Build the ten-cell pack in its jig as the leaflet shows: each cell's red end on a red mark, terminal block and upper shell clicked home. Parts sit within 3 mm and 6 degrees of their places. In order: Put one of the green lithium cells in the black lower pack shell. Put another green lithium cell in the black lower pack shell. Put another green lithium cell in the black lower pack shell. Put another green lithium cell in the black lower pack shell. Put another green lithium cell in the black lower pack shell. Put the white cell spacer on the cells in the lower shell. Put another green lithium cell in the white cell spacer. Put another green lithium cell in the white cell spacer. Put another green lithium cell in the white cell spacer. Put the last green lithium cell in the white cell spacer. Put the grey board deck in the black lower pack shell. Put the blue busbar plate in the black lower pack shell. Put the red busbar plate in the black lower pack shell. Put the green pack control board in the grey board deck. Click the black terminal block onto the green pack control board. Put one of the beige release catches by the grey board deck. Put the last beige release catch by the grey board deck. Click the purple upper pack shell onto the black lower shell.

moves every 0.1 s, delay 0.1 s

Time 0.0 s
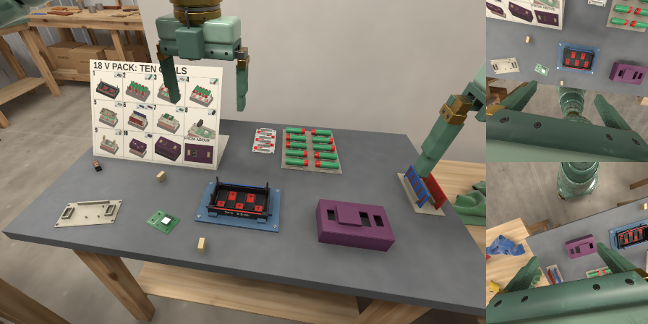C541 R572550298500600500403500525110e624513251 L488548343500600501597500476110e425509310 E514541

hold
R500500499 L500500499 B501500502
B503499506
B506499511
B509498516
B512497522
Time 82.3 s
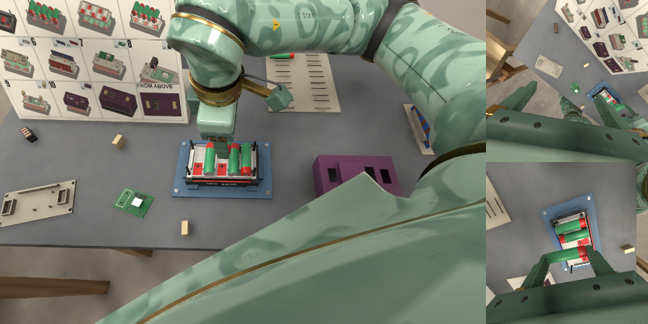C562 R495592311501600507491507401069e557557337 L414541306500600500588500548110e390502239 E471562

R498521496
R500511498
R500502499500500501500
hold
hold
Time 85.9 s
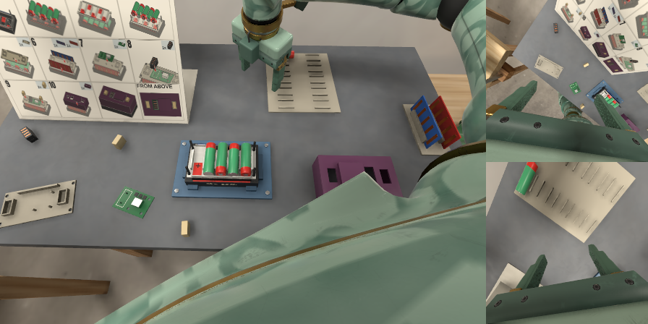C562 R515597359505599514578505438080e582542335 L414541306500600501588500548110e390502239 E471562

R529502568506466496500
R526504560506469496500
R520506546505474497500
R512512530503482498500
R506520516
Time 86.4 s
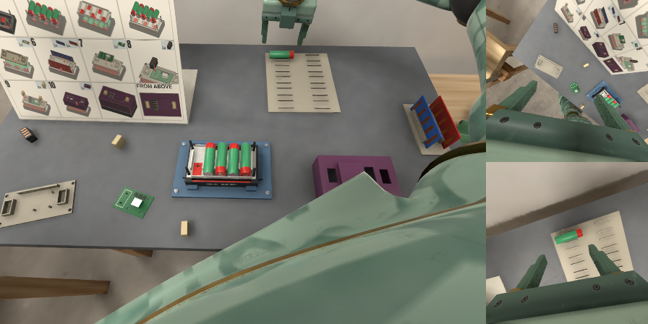C562 R529599393501597524600501493080e585540334 L414541306500600501588500548110e390502239 E471562

R502519507
R501510502
hold
R499500499501500500500
hold
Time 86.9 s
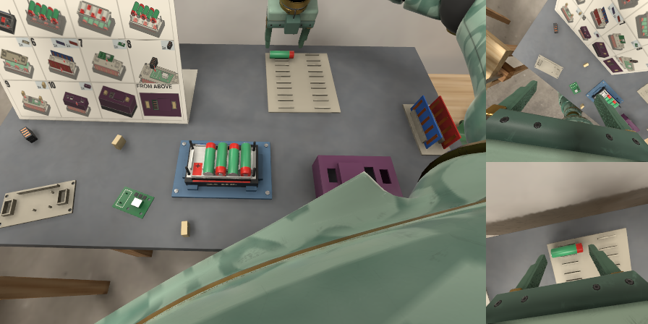C562 R531606398500597525600500500080e584543334 L414541306500600501588500548110e390502239 E471562

hold
hold
R501507500
R501514501500501500500
R500518500
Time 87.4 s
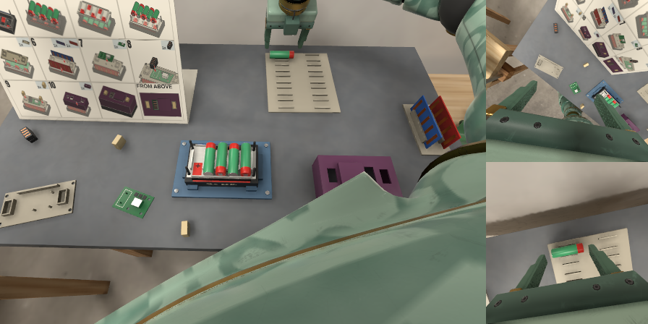C562 R531608398500597526600500500080e583544335 L414541306500600501588500548110e390502239 E471562

R500516500
R500510499
hold
hold
R501499500
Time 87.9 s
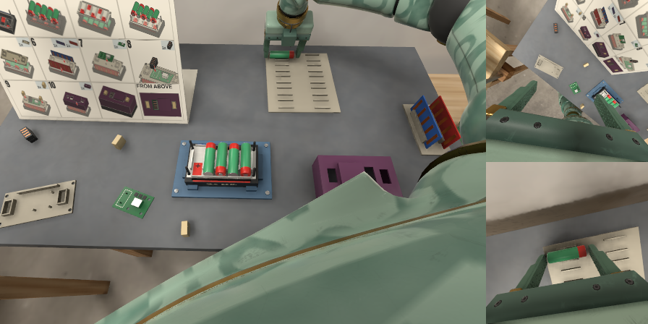C562 R531614398500597526600500499080e582547334 L414541306500600501588500548110e390502239 E471562

R501499500500500500482
hold
hold
hold
R500497499
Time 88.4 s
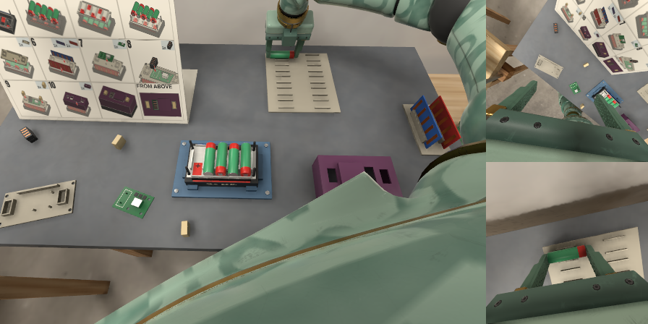C562 R531614398500597526600500499069e582547334 L414541306500600501588500548110e390502239 E471562

R499485499500500500490
R498473497500501500500
R494470488500506501500
R487475476499513502500
R477482459498521503500
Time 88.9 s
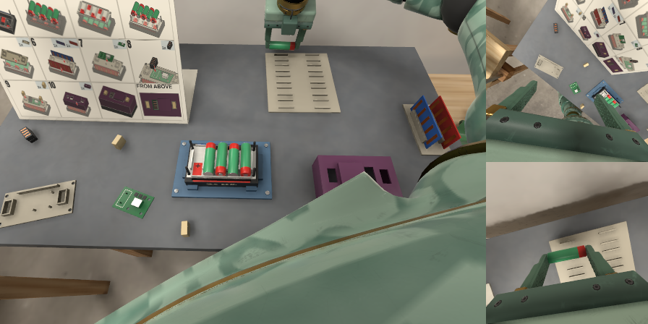C562 R530605395501597526600501495069e584543334 L414541306500600500588500548110e390502239 E471562

R469488444497527504500
R466490437497531505500
R465491436496532505500
R464491436496531505500
R464491435496532505500
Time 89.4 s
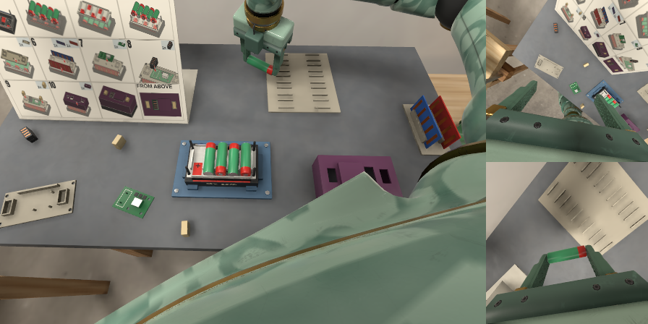C562 R512597364504598520581508443069e581542336 L414541306500600500588500548110e390502239 E471562

R464491436496532506500
R464491436496532506500
R464491435496531505500e457506505
R463491435496531505500e454503504
R466491440497531505500
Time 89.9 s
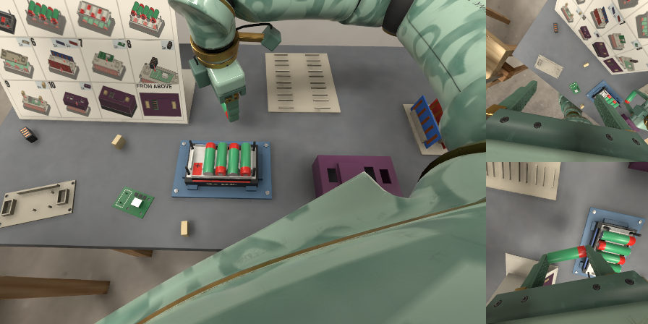C562 R493592329503599512534510406069e563546339 L414541306500600500588500548110e390502239 E471562

R470494447497529505500
R478506461497520504500
R487519476498509502500
R494525488499503501500
R498525496500501501500
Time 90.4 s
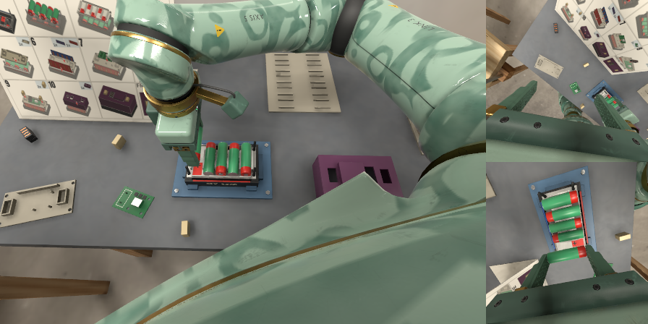C562 R481596308501600507498507400069e544553336 L414541306500600500588500548110e390502239 E471562

R500516499
hold
hold
R500500500
hold
hold
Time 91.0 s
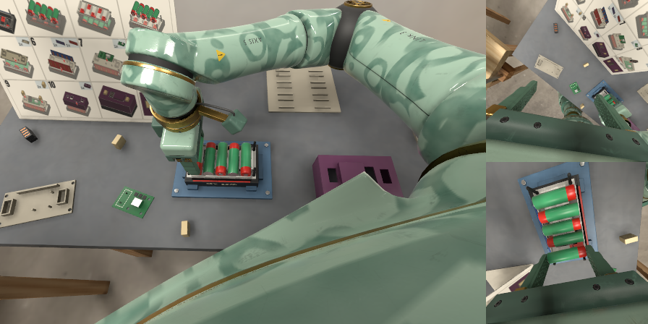C562 R480601308500600507497507400069e544558335 L414541306500600501588500548110e390502239 E471562

R500503499
R499507499
R499507499
R500504500
R500502499
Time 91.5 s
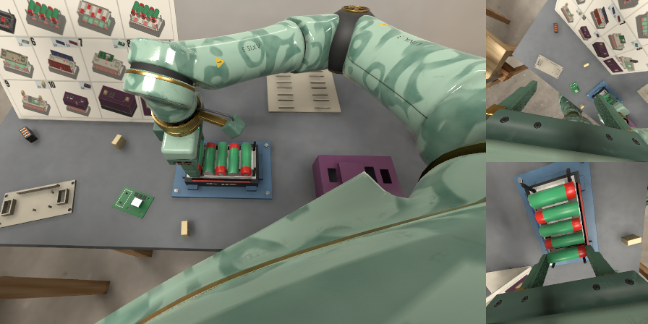C562 R480604307501600507497507400069e544560335 L414541306500600501588500548110e390502239 E471562

R500501498
R500501498497500500500
R500502499493500500500
R501502500
R501502500
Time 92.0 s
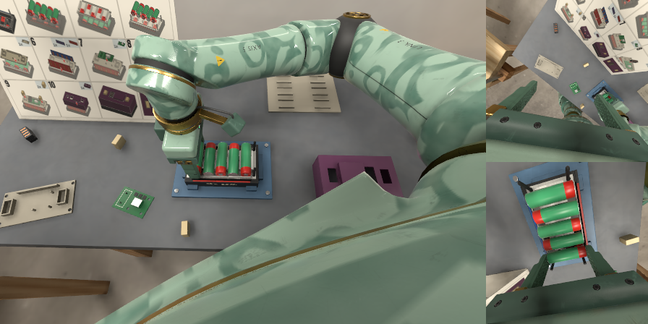C562 R480606307501600501497501400069e545562334 L414541306500600501588500548110e390502239 E471562

R500501500
hold
hold
hold
R501500500500500500514
R500500500500500500507
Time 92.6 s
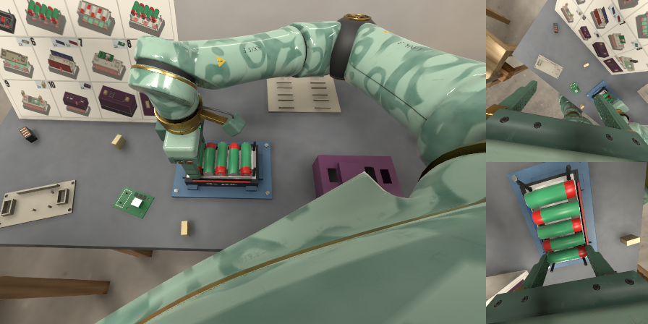C562 R480606307500600501497501400069e546562334 L414541306500600501588500548110e390502239 E471562

hold
R500499499
R501490499
R501475500
R502465499
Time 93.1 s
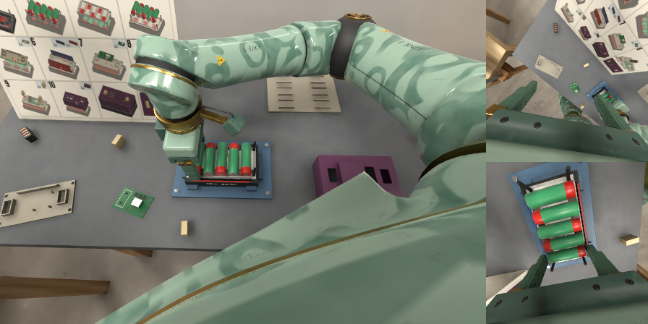C562 R480605307500600501497501400076e546562334 L414541306500600500588500548110e390502239 E471562

R505464497499501500500
R506473497
R503488498
R501497499
hold
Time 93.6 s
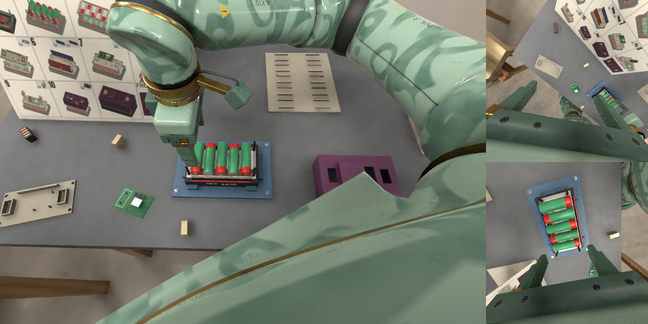C562 R482590307500600500496500400076e545553337 L414541306500600501588500548110e390502239 E471562

hold
B499500496
B497501484
B495503467
B492504453
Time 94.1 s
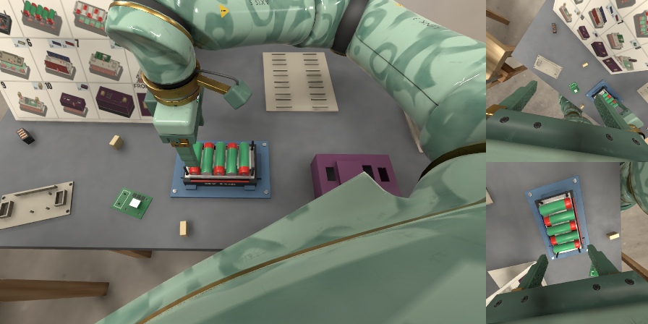C562 R482590306500600500496500400076e545553337 L414541306500600501588500548110e390502239 E471562

B490505442
B489505436
B489505435
B490505442
B492504452
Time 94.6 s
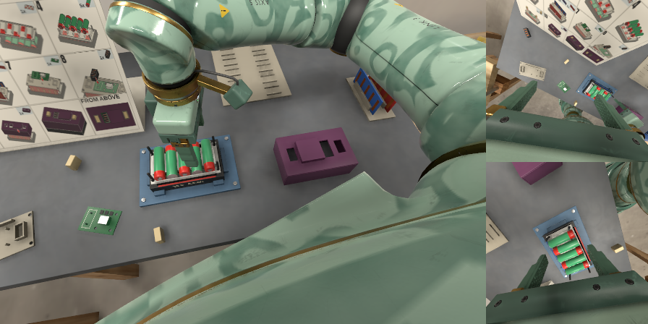C562 R482590306500600500496500400076e545553337 L414541306500600500588500548110e390502239 E471562

B494503465
B497502481
hold
hold
hold
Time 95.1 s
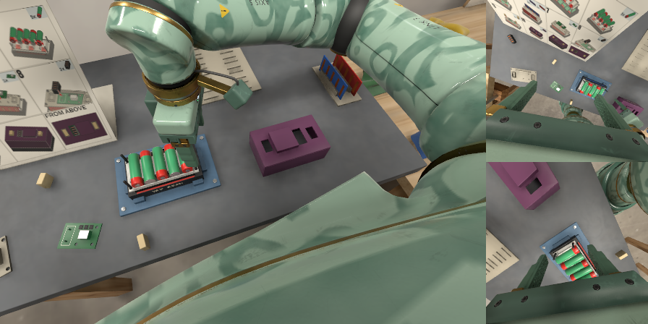C562 R482590306500600500496500400076e545553337 L414541306500600500588500548110e390502239 E471562

hold
R511500512500505500500 L494509491500507500460
R522500525500511500500 L486522482500515500460
R533500537500517500500 L478534473500523500460
R538499544500520500500 L473541466500529500460
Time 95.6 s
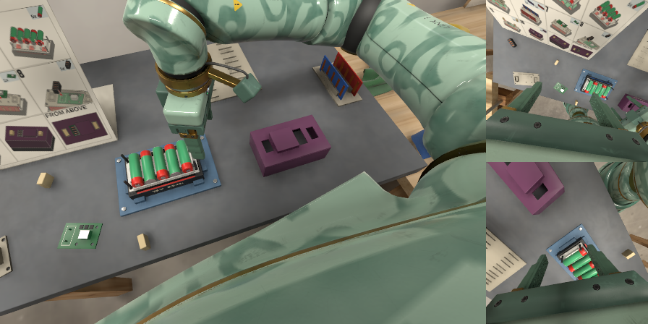C562 R487590312500600500488500401076e552553337 L411545302500600501592500538078e386506236 E471562

R534499539500517500500 L470545462500533500460
R525500528501512500500 L469546461499533500476
R513500515501507499500 L468547461499533500500
L468548461499534500500
L468548460499534500500
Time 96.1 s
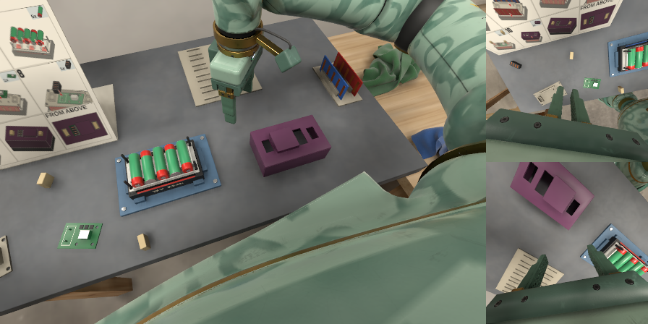C562 R502590329500600500462500407076e572552336 L394570282500600501598500479015e374528214 E471562

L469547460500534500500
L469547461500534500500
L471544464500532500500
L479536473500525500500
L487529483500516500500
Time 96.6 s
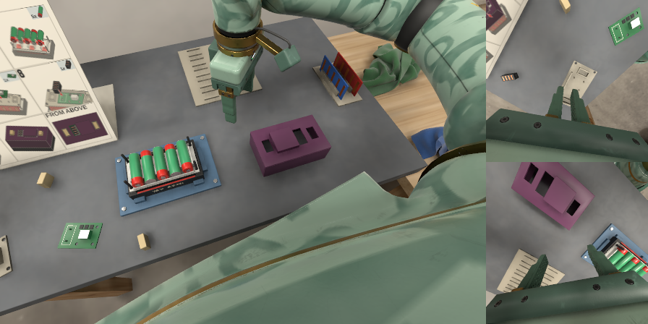C562 R502590330500600500462500407076e571552337 L377596262500600500567500426015e374540189 E471562

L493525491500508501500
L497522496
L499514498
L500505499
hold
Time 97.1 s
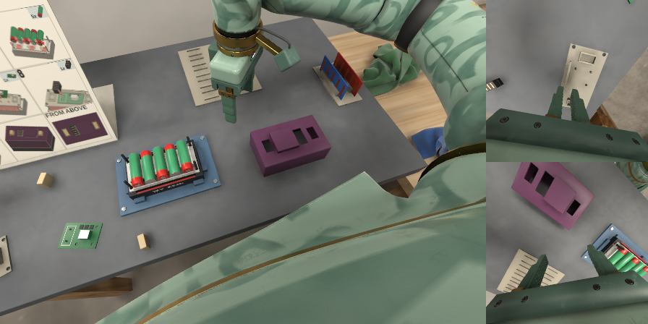C562 R502590330500600500462500407076e571552336 L373609257500600500554500416015e375543185 E471562

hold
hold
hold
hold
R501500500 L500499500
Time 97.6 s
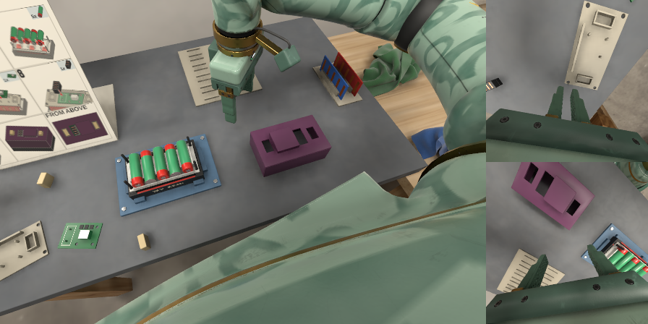C562 R502590330500600500462500407076e571552336 L373610257500600500555500416015e375543185 E471562

hold
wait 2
L506486504
L515475508
L529482516
L537498521
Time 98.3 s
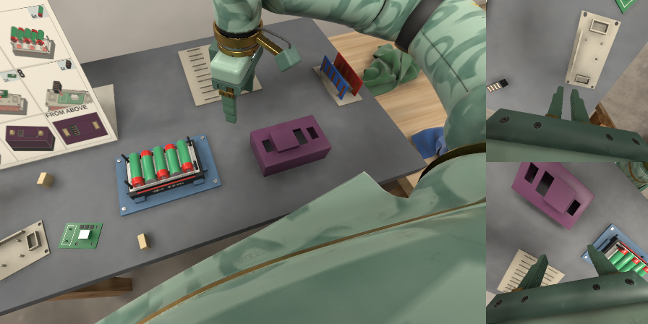C562 R502590330500600500462500407076e572552337 L375605258500600500555500416015e375542186 E471562

L528512517
L514520508
L506515502
hold
hold
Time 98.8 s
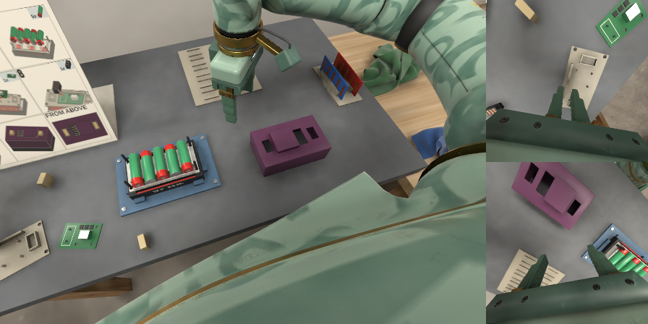C562 R502590330500600500462500407076e572552336 L388609265500600500555500416015e374546195 E471562

L500500500
hold
hold
L500505500
L500512500
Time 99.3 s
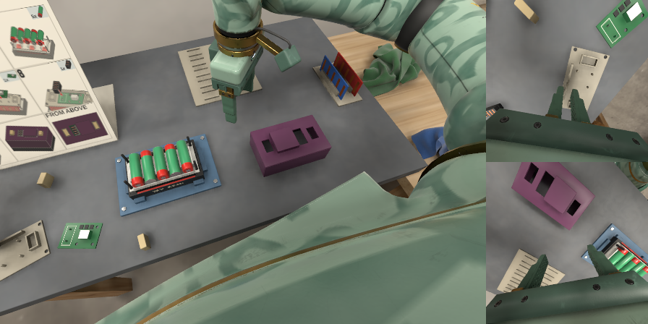C562 R502590330500600500462500407076e572552336 L388609265500600500555500416015e374546195 E471562

L500515500
L500514499
L500508499500500500500
hold
hold
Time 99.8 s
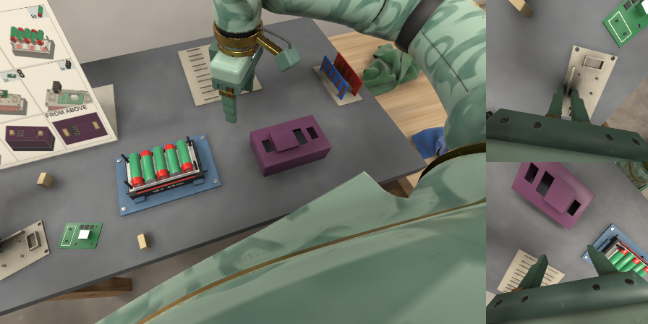C562 R502590330500600500462500407076e572552336 L388616265500600500555500416015e374549195 E471562

L500500500500500500485
hold
hold
hold
L500497500
L501486500
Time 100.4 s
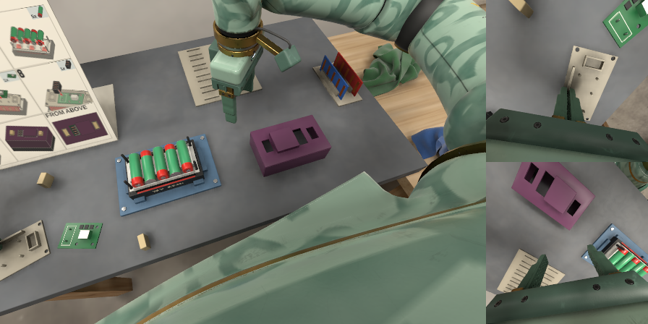C562 R502590330500600500462500407076e572552336 L388616266500600500555500416003e374549195 E471562

L505474503
L518473511500502500500
L533476521500504500500
L546481529500505500500
L554484535500505500500
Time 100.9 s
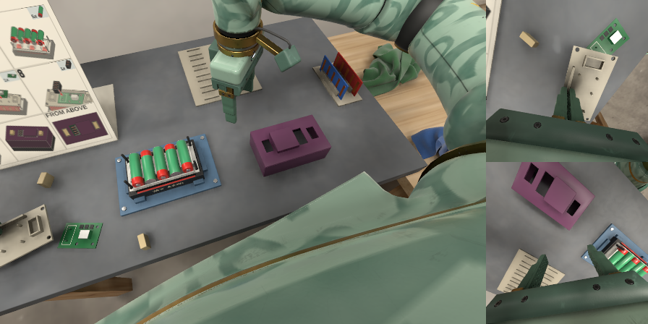C562 R502590330500600500462500407076e572552337 L398604272500600500552500414003e374547201 E471562

L558485536500506499500
L558484537500506499500
L558485537500506500500
L558485536500506500500
L557485536501506499500
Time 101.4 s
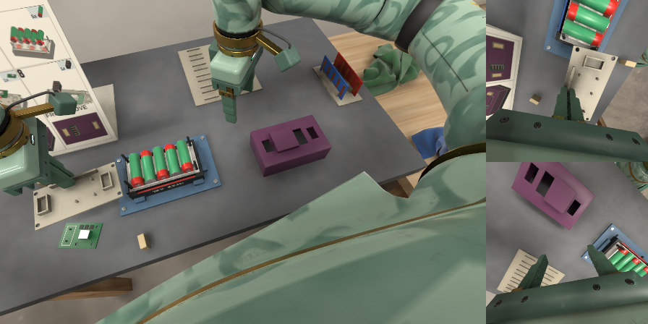C562 R502590330500600500462500407076e572552336 L429596292499600499542500409003e380546235 E471562

L556485536501506499500
L549490531501505499500
L540496524501505499500
L525508515
L512517507
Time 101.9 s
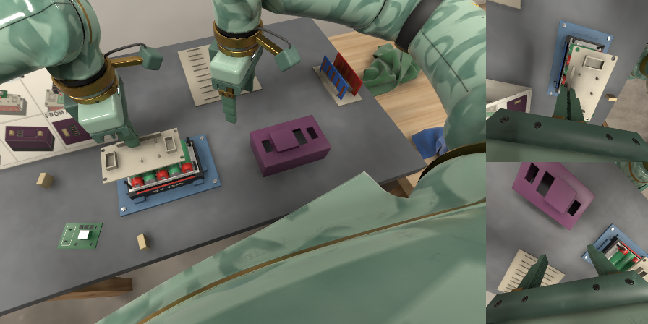C562 R502590330500600500462500407076e571552336 L455591308500600499532500405003e399541261 E471562

L503514502
R500499499 L500506500
L500501500500500500500
hold
hold
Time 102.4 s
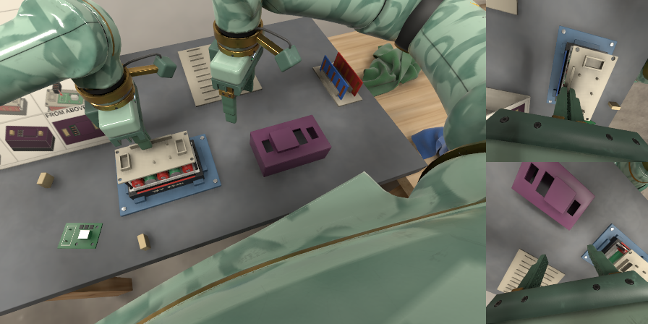C562 R502590330500600500462500407076e571552336 L457596310500600500532500405003e402545263 E471562

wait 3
L500500499
hold
hold
L500499499
hold
L500500499
L501504501500500501500
L502507502
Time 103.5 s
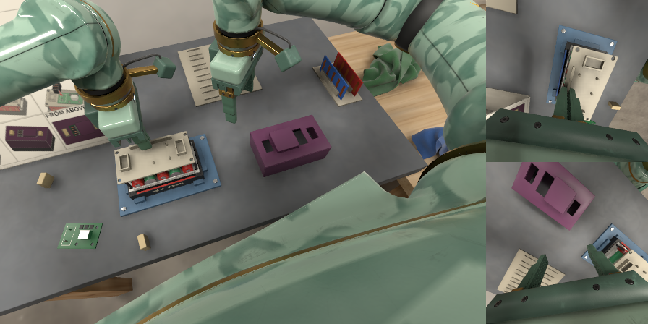C562 R502590330500600500462500407076e572552336 L457597310500600500532500405003e401545263 E471562

L501507502
L500505500
L500506499
L500507499
L501505499
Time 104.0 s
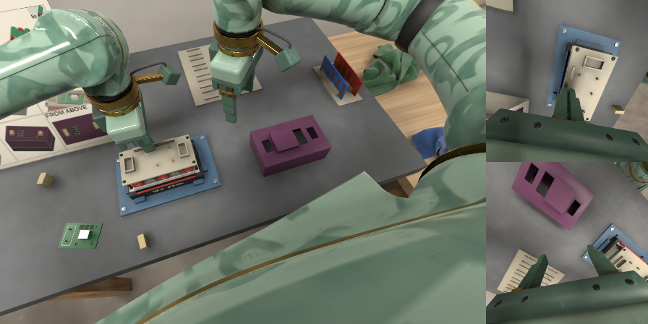C562 R502590330500600500462500407076e572552336 L457600310499600500532500405003e402547263 E471562

hold
hold
hold
R509500503500492500460 L500499499500500500514
R519500507500482500460 L500497499500500500507
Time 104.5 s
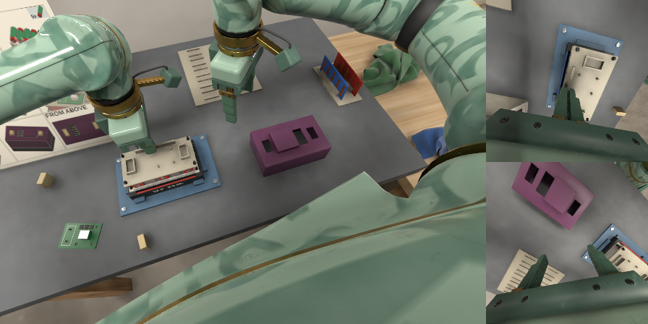C562 R502590330500600500462500407076e572552336 L457601310499600500532500405003e403548263 E471562

R529500511500472500460 L500484499
R536501515500464500477 L498472496500499500500e496482500
R540501517499459500500 L488473483500495500500e484481489
R541501517499458500500 L476481467500490500500e471483475
R542501517500457500500 L465489451500487500500e461487460
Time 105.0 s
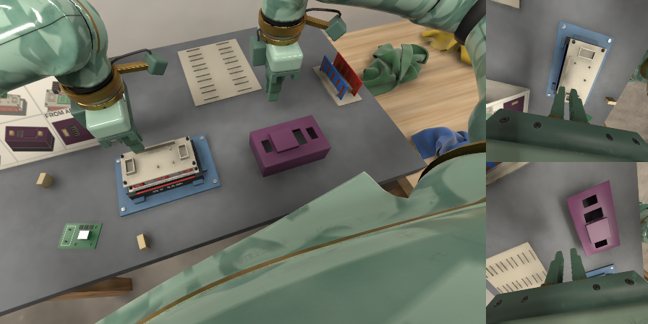C562 R520591338500600499525500403015e589546332 L453592305499600501537501407010e399542261 E471562

R543501517501456500500 L459496441499485500500e457492447
R542500517501457500500 L459499440499484500500
R542501518500457500500 L461500443499484500500
R543501518500456500500 L468500453498487500500
R543501518500456500500 L477500466498491500500
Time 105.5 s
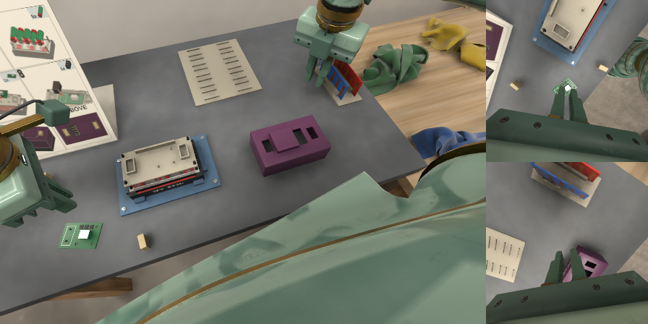C562 R544592348499600499588500453015e609539320 L432590276500600501561501421010e378537232 E471562

R542501519500457499500 L488500482499495500500
R540502518501458499500
R532505514501464500500
R522508509500474500500
R513514505500486500500
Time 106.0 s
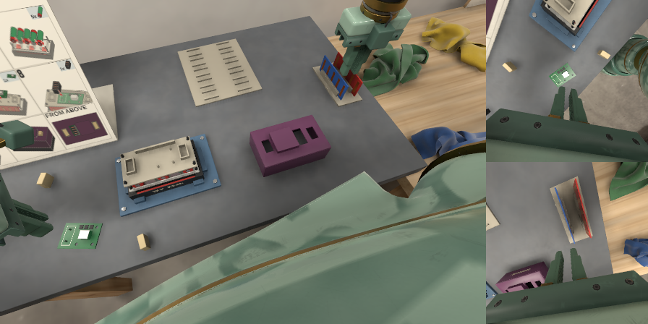C562 R564594356500600500597500525015e618536310 L428590269500600500566500425010e374536220 E471562

R507519503
R504515501
L500500499
hold
hold
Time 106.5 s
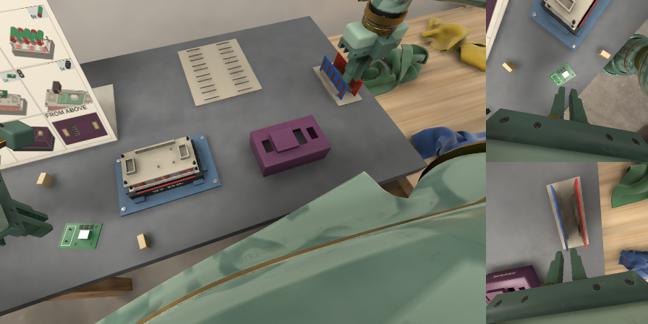C562 R567600358500600500595500532015e619536309 L428590269500600500566500425010e375536220 E471562

R500500500
hold
R500501500
R500510501
R500518503
R500514503
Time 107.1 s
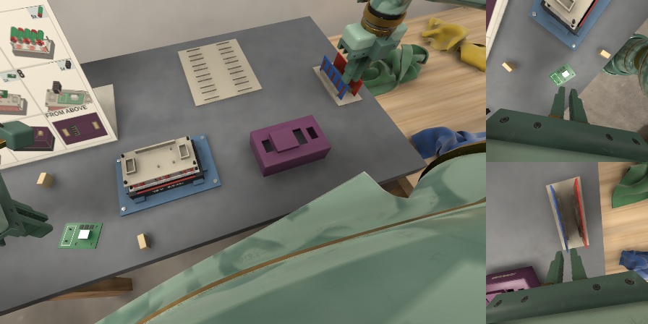C562 R567601358500600500595500532015e619537309 L428590269500600500566500425010e375536220 E471562

hold
R500500499
hold
hold
hold
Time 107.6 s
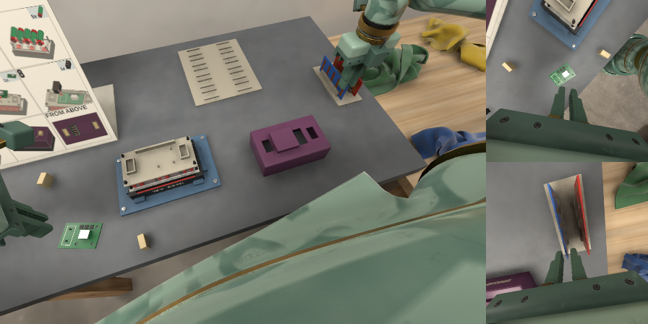C562 R567606359500600500595500532015e618538310 L428590269500600500566500425010e375536220 E471562

R500499500500500499485
hold
hold
hold
R500492499
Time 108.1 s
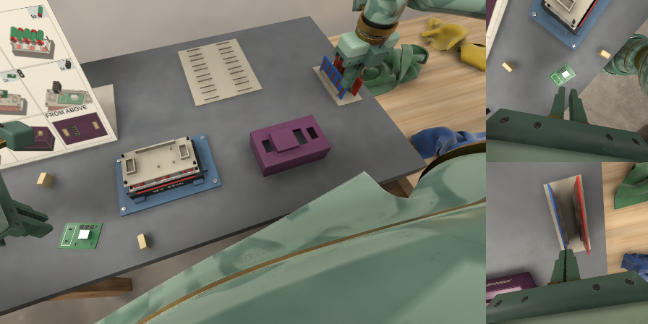C562 R567605359501600500595499532002e618538310 L428590269500600500566500425010e375536220 E471562

R500479500
R496470498500498500500
R487469495500495500500
R472477489500489500500
R454487482499479499500
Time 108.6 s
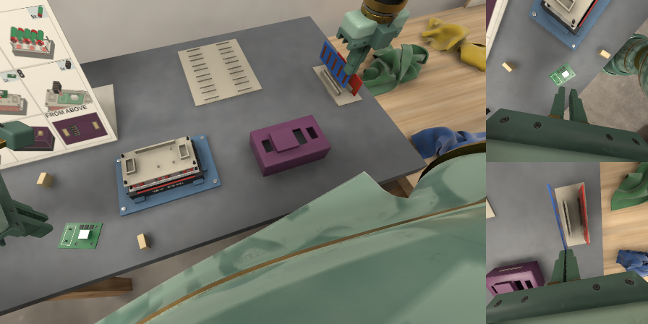C562 R562593357500600500593500537002e618536310 L428590269500600500566500425010e375536220 E471562

R442494478499472499500
R436496475499469500500e465504533
R436497474499469500500e458501534
R436496474499470500500
R436496475499470500500
